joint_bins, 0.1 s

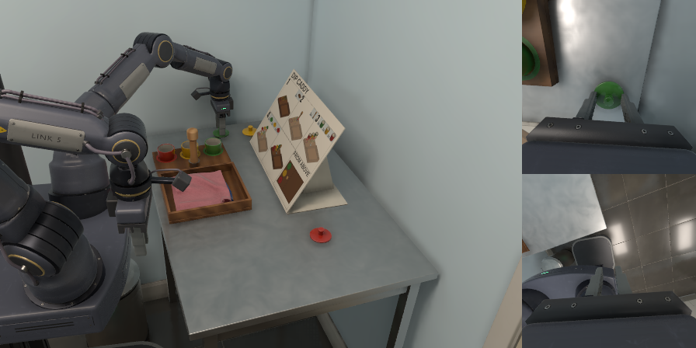R joints 25 -23 29 130 -9 71 10, 236 -227 272, 0 0 -100, -8 -100 0, 22. L joints 43 56 -7 48 -9 62 -36, 467 635 28, -1 0 -100, -12 99 0, 44. Torso joints 573. Base. Camera 325 -945 900, 15 81 -56, 99 -17 2

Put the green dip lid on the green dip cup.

128 128 128 128 128 128 128 51 128 128 128 127 128 129 128 103 128 128 128 128
